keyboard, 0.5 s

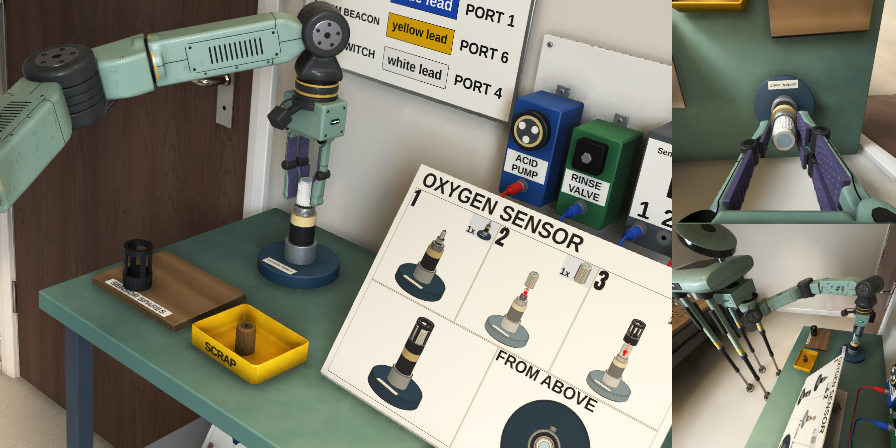R 14 549 1327, 0 100 0, -73 0 69, 32. Base. Camera 688, 4 41 91, 99 -11 0

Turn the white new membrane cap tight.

> a1 f1 s1 q47
